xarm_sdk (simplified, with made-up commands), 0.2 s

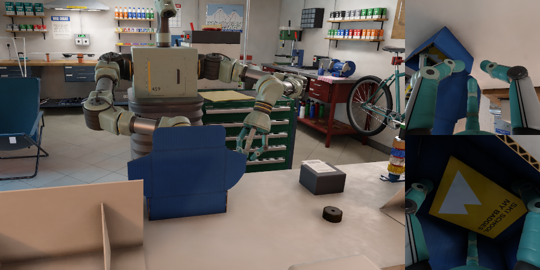R 531 -13 867, 0 0 -100, 0 100 0, 132, tips 0 -74 147, 64 37 147, -64 37 147. L 507 222 1003, 22 -37 -90, 9 93 -36, 30, tips 0 23 147, 20 -12 146, -20 -12 147. Base. Camera 1458 -171 1393, -92 23 -30, 23 97 2
right.set_servo_cartesian([530.6, -12.8, 867.1, 179.9, 0.0, 179.8])
right.set_gripper_position(792)
right.move_thumb(0.0, -74.5, 146.9)
right.move_index(64.1, 37.3, 146.7)
right.move_middle(-64.1, 36.9, 146.8)
left.set_servo_cartesian([507.0, 221.6, 1003.1, -158.4, 13.9, -180.0])
left.set_gripper_position(179)
left.move_thumb(0.0, 23.0, 146.8)
left.move_index(19.7, -11.7, 146.5)
left.move_middle(-20.0, -11.6, 146.6)
base.move(0.0, 0.0, 0.0)

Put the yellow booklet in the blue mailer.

right.set_servo_cartesian([531.1, -12.3, 916.9, 179.9, 0.1, 179.8])
right.move_thumb(0.0, -73.9, 147.2)
right.move_index(64.0, 37.5, 146.8)
right.move_middle(-63.8, 36.9, 146.9)
left.set_servo_cartesian([507.1, 221.9, 1003.0, -158.5, 13.8, -180.0])
left.set_gripper_position(178)
left.move_index(19.7, -11.8, 146.4)
left.move_middle(-20.3, -11.8, 146.7)
